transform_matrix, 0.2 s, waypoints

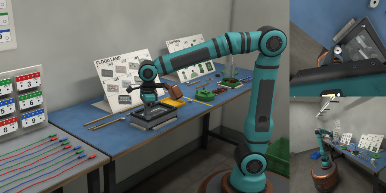R 446 346 73, 0 0 -100, 83 -56 0, 23. Base. Camera -512 1446 730, 62 -70 -36, -75 -66 1
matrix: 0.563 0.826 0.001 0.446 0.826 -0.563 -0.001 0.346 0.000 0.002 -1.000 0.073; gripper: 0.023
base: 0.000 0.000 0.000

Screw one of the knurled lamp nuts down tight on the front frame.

matrix: -0.374 0.927 0.000 0.446 0.927 0.374 -0.001 0.346 -0.001 0.000 -1.000 0.073; gripper: 0.034
base: 0.000 0.001 0.000
